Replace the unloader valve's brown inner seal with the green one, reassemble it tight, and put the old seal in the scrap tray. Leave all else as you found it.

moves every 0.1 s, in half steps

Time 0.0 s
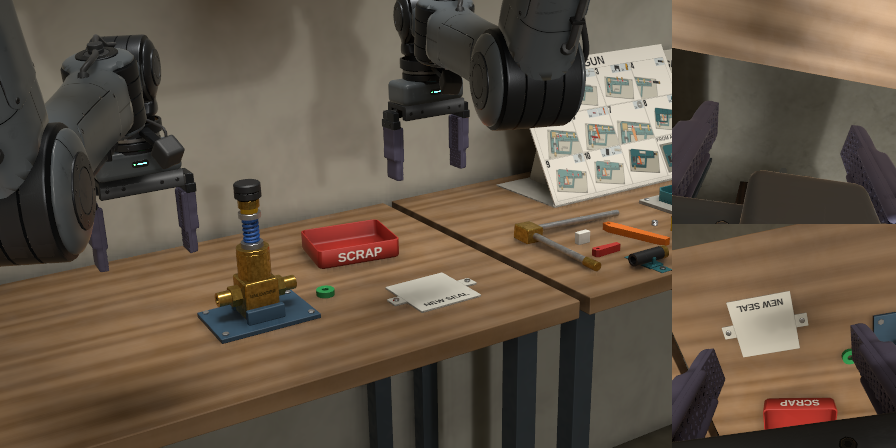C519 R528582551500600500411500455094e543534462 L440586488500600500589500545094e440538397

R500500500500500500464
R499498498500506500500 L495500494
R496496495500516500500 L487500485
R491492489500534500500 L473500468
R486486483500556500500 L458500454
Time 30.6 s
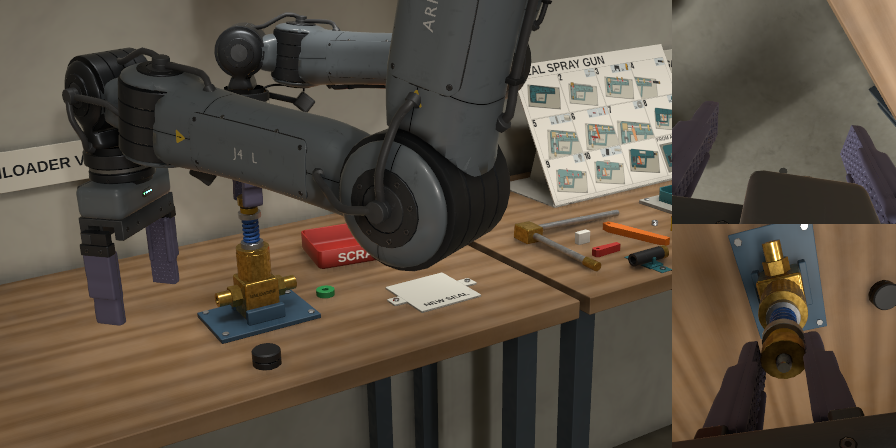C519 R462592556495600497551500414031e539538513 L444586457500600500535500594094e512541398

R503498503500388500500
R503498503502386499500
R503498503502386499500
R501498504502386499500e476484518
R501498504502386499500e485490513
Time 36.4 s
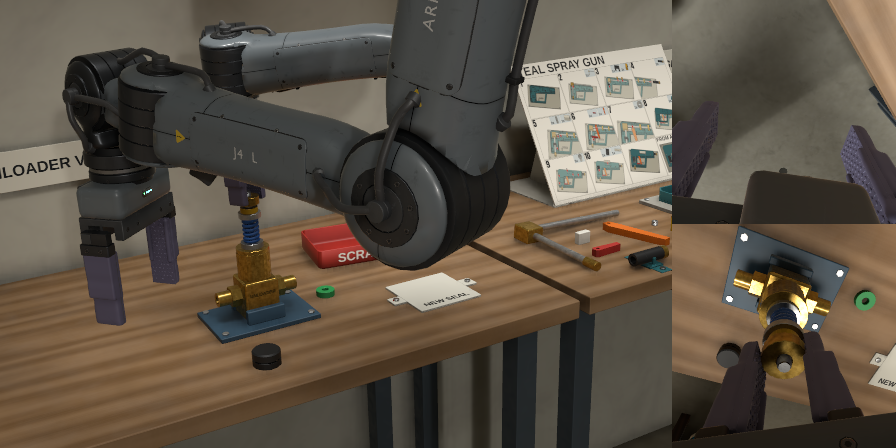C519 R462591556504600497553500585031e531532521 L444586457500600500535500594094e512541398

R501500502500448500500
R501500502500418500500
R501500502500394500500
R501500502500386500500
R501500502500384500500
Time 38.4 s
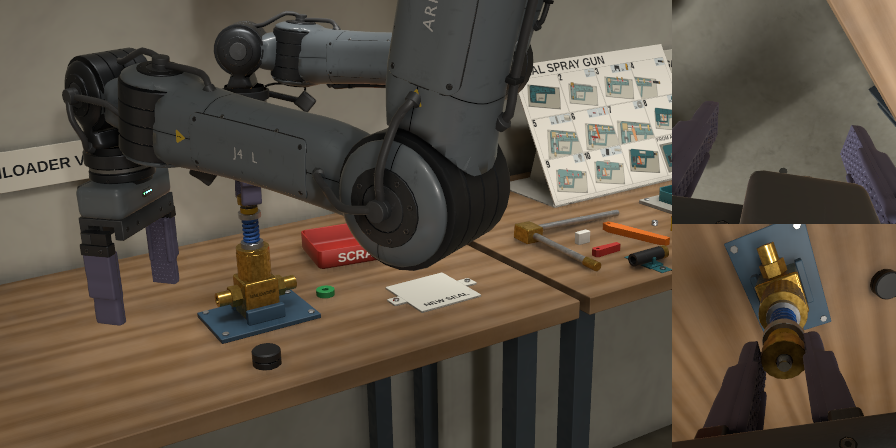C519 R463591556495600498541500409031e541538512 L444586457500600500535500594094e512541398

R501500502500384500500
R501500502500384500500e463484519
R501500502500382500500
R501500502500384500500
R501500502500384500500e479486518
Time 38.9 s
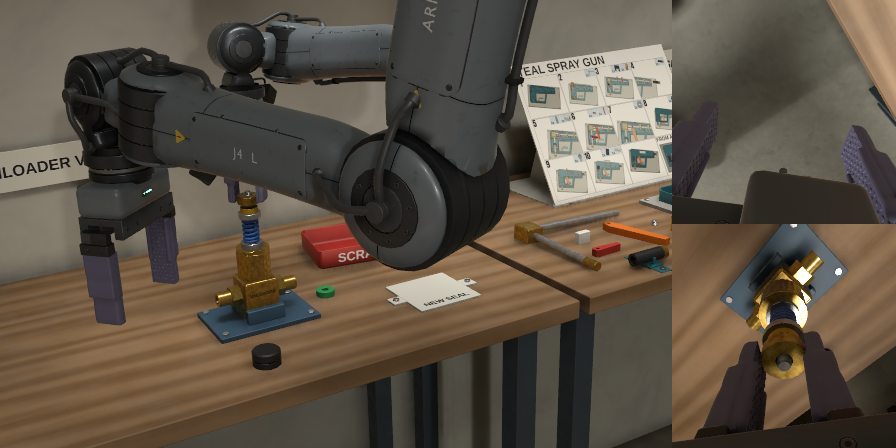C519 R462591556500600495600500494031e531534516 L444585457500600500535500594094e512541398

R501500502500384500500e491492511
R501500502500384500500e495496507
R501500502500386500500e497498505
R501500502500390500500e501500504
R501500502500410500500e503500503
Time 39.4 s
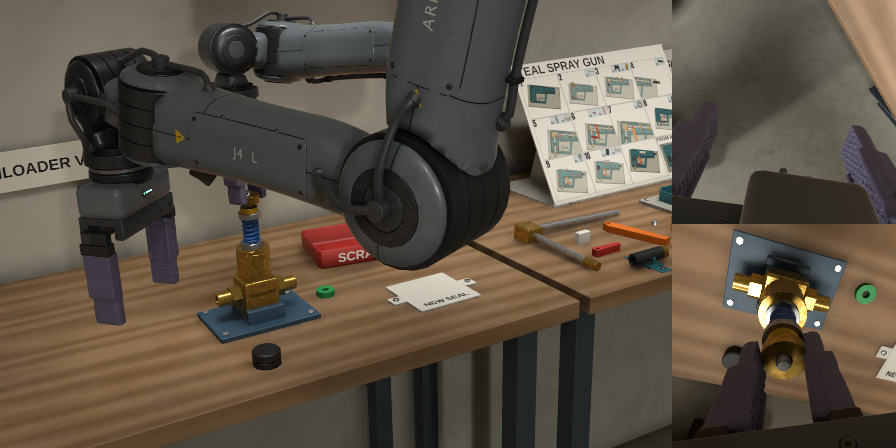C519 R462591556505600497554500584031e530533518 L444586457500600500535500594094e512541398

R501500502500436500500e504502502
R501494502500466500500
R501488502500488500500
R501490502
hold
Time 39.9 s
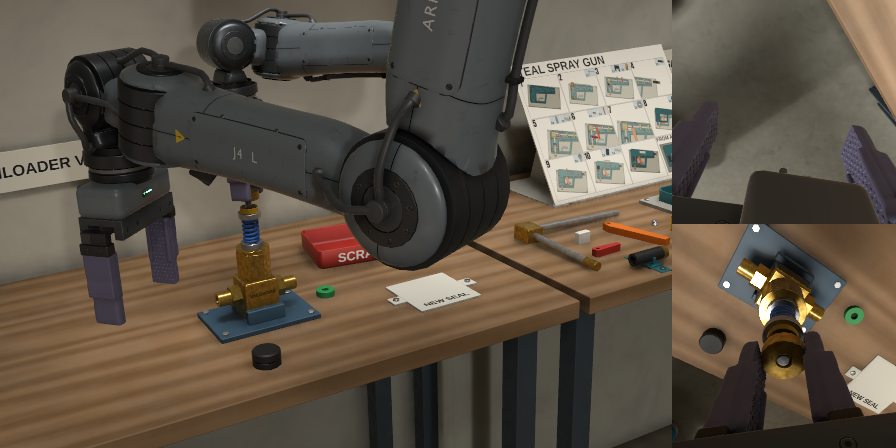C519 R462589556505600498534500594031e529533517 L444586457500600500535500594094e512541398

hold
R501486502
R501472502500502500500
R505468496500510500500
R509470489500522500500
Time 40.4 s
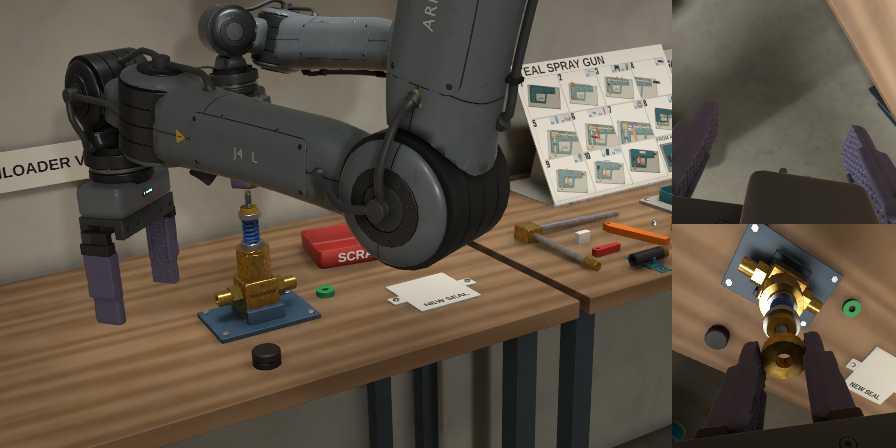C519 R463584556504600498539500592031e527532513 L444586457500600500535500594094e512541398

R520482475500546500500
R530496464502570499500e541524449
R540502452500590497500e558528445
R544502446500602500500
R544506446500608500500
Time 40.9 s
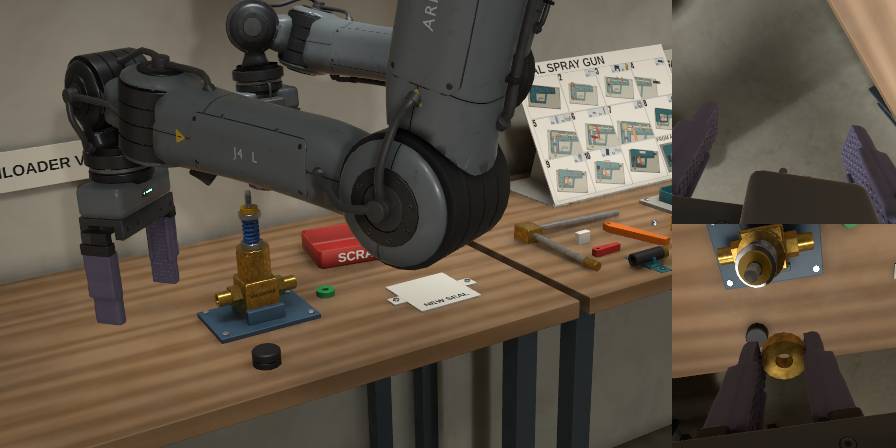C519 R473583544502600495593500538031e538538498 L444585457500600500535500594094e512541398

R542516451500610500500
R534538460500610500500e586520484
R528560468500610500500e589518505
R523576475500610500500e580512516
R517584477500610500500
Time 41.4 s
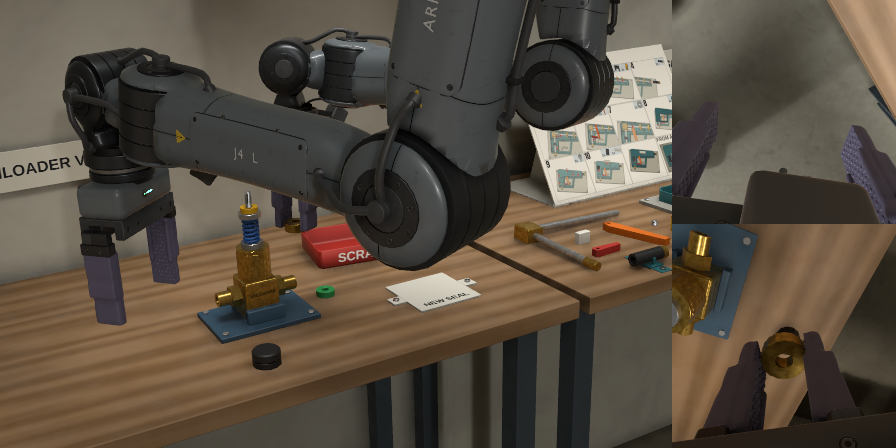C519 R481597535497600496579500438031e560542495 L444586457500600500535500594094e512541398

R517588480500610500500
R516588481500610500500
R517588480500610500500
R516584481501604502500
R513578484501586502500
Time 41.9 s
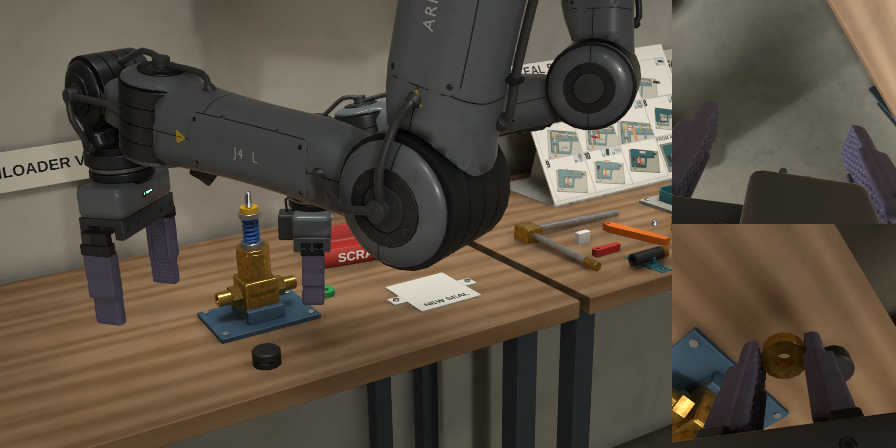C519 R486622529495600500490500400031e570543497 L444586457500600500535500594094e512541398

R508572488500564500500
R505566493500536500500
R502558499
R500540500500502500500
R498522501500502500518
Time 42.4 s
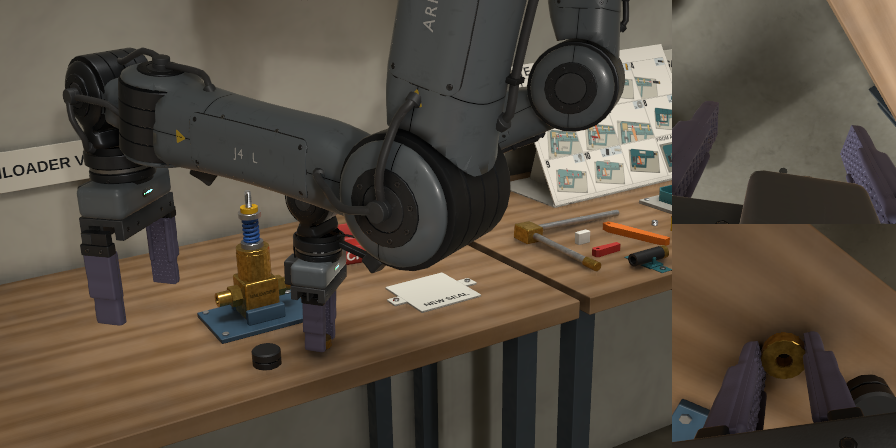C519 R486637528495600501467500405031e564543495 L444586457500600500535500594094e512541398

R500510500
R502502499500498500500
hold
hold
hold
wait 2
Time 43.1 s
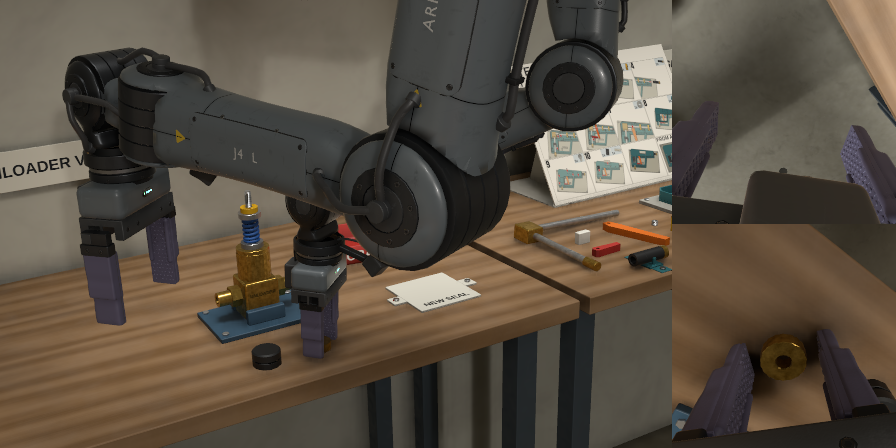C519 R486637528495600501468500405049e564543495 L444586457500600500535500594094e512541398

R500494500500512500500
R500486500500528500500
R500474500500552500500
R500466500500568500500
R500476500500548500500e508500501
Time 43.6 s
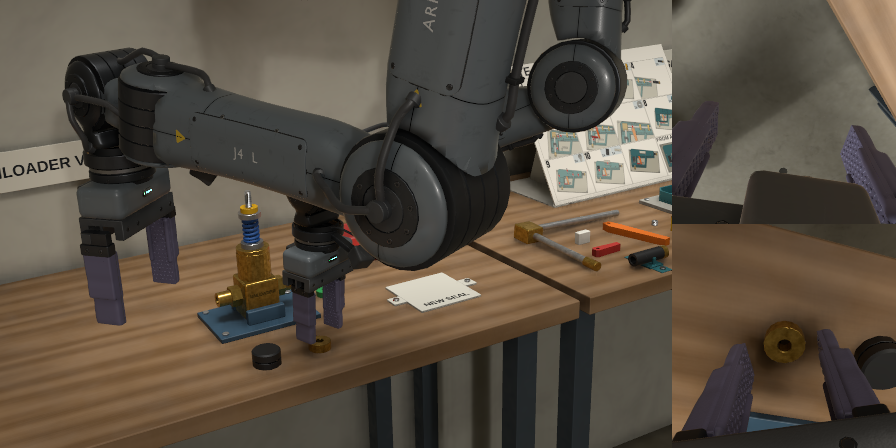C519 R486631528496600503433499426049e563542491 L444586457500600500535500594094e512541398

R500492500e521504530
R501500504502502499500e525504544
Re522502544
Re518500542
Re515498542
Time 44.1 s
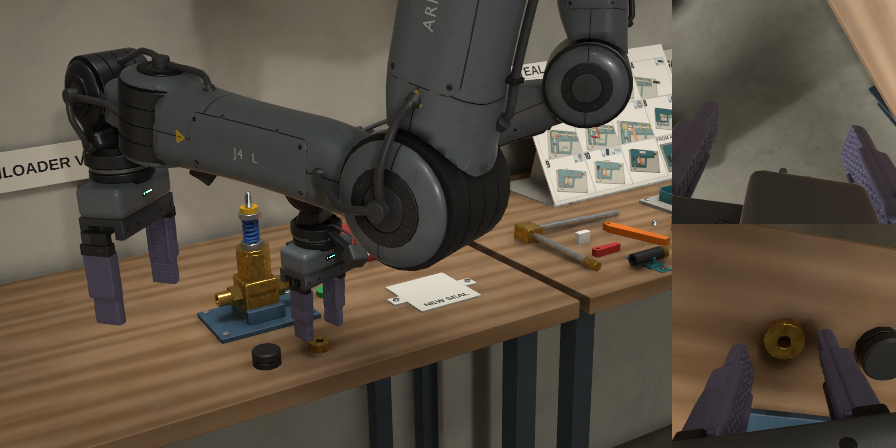C519 R486631528496600504431501428049e569543502 L444586457500600500535500594094e512541398

Re510498545
Re506496547
Re502494548
Re498492549
Re495492552
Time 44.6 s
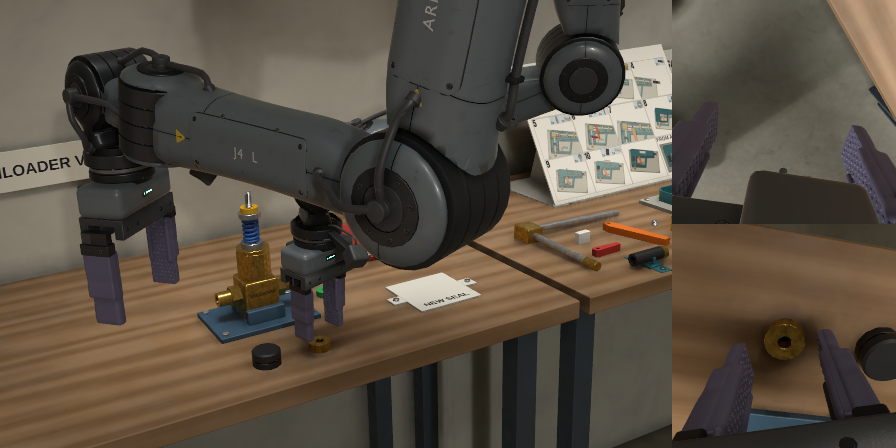C519 R486631528496600504431500427049e570542515 L444586457500600500535500594094e512541398

Re490490553
R501492502498518501520e495492534
R501474504497562500500e506504482
R504462507496598498500
R508464512496610498500
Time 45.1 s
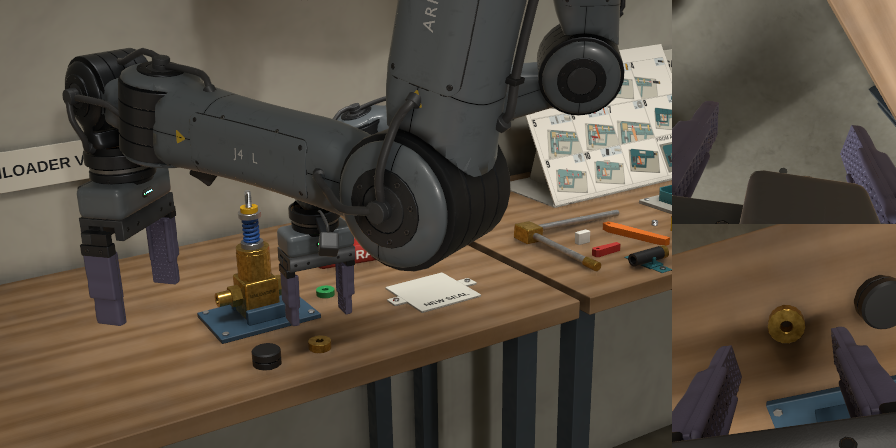C519 R487625530498600503404499471069e570542516 L444586457500600500535500594094e512541398

R510468518496612498500
R513470521494612500500
R513470518496612501500
R514472517496610501500
R512472516497610503500
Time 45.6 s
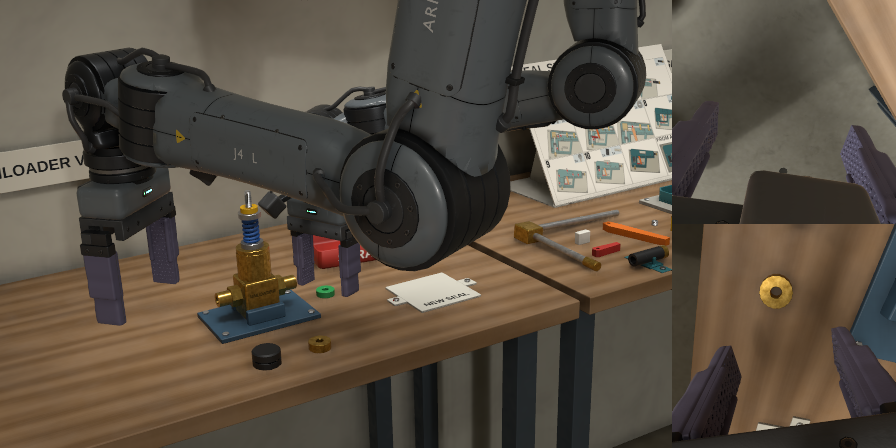C519 R490617535499600498429500570069e571543499 L444586457500600500535500594094e512541398

R512470516498612504500
R506472516497610508500
R490478519499608517500e494496460
R470486526502604527500e485494455
R448498537507594536500e482492460
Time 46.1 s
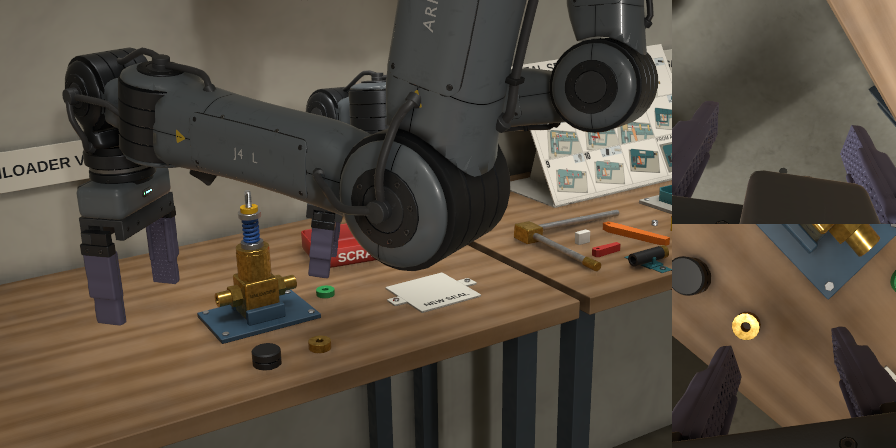C519 R487611541482598505523499597069e569542487 L444586457500600500535500594094e512541398

R429504546513578539500e478496484
R420506551512552529500e462502511
R421506550509526516500e439502524
R430506545505510506500
R445508534
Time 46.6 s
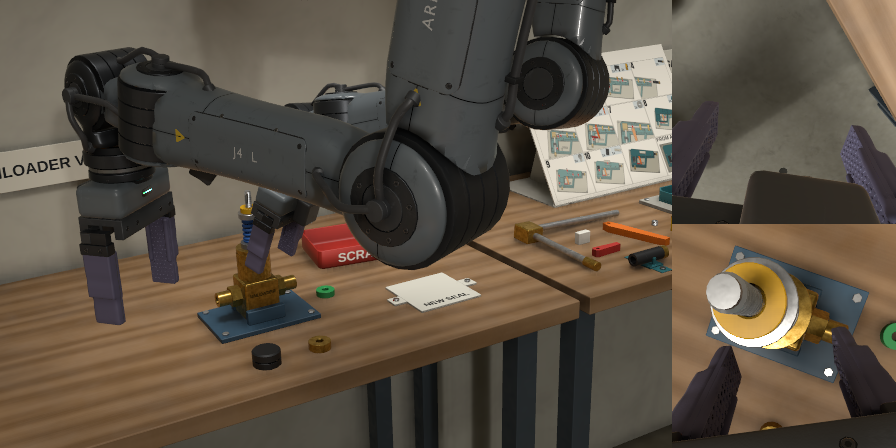C519 R468613553469593521555500583069e557541489 L444585457500600500535500594094e512541398

R463506524
R478504514500500500460
R490502506500500500460
R497500503500498500460
hold
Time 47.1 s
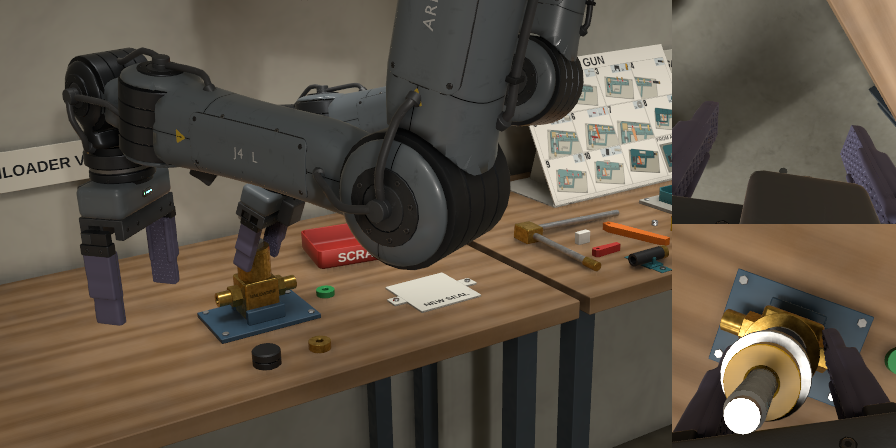C519 R463614556469593520555500584050e551541493 L444586457500600500535500594094e512541398

R500500500500500500460
R501500502500500500490
R501500502500500500490
R501500502500500500490
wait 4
R501500502500476500500
R503500503500448500500
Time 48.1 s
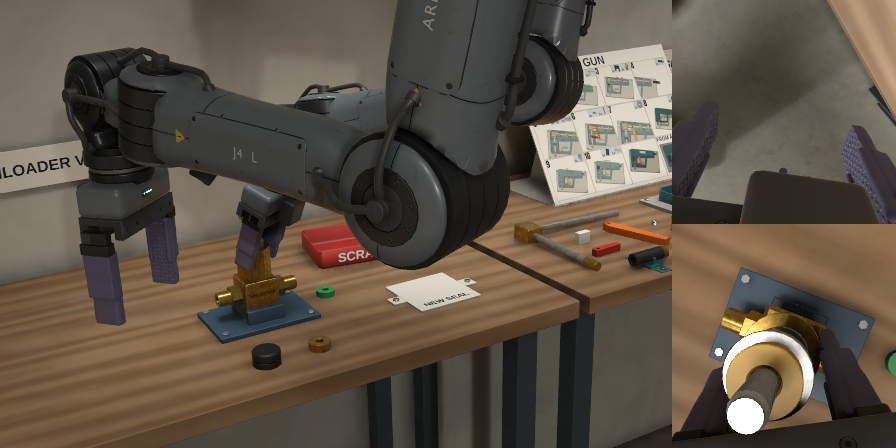C519 R463614556467593518549500587050e551541493 L444586457500600500535500594094e512541398

R501500504500418500500e498502525
R501500504500396500500
R500500506500386500500
R500500506500386500500
R500500506500386500500e447476604
